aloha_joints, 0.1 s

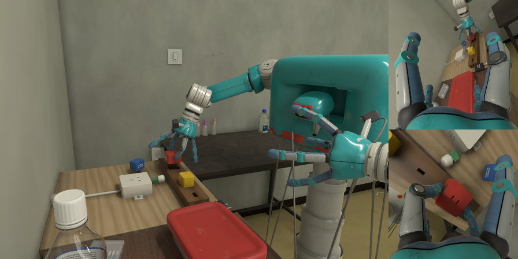R joints 53 48 -49 112 -132 94 -20, 503 -222 75, 41 -5 -91, -11 -99 1, 43, tips 0 -28 122, 85 0 117, 0 27 122, -85 0 117. L joints 15 47 0 112 -60 59 -147, 438 222 224, 27 -96 -7, -96 -27 -4, 126, tips 0 73 123, 73 0 123, 0 -73 123, -73 0 123. Torso joints 427. Base. Camera 838 573 383, -45 -86 -25, -89 46 1
[0.266, 0.812, 0.008, 1.946, -1.051, 1.038, -2.568, 1.00, 0.000, 0.073, 0.123, 0.073, 0.000, 0.123, 0.000, -0.073, 0.123, -0.073, 0.000, 0.123, 0.932, 0.841, -0.861, 1.961, -2.300, 1.632, -0.354, 0.34, 0.000, -0.028, 0.122, 0.085, 0.000, 0.117, 0.000, 0.027, 0.122, -0.085, 0.000, 0.117, 0.427, 0.000, 0.000, 0.000]

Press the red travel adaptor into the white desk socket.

[0.266, 0.811, 0.008, 1.945, -1.051, 1.039, -2.568, 1.00, 0.000, 0.073, 0.123, 0.073, 0.000, 0.123, 0.000, -0.073, 0.123, -0.073, 0.000, 0.123, 1.001, 0.813, -0.848, 1.888, -2.260, 1.652, -0.386, 0.22, 0.000, -0.004, 0.110, 0.080, 0.000, 0.120, 0.000, -0.006, 0.103, -0.080, 0.000, 0.120, 0.427, 0.000, 0.000, 0.000]
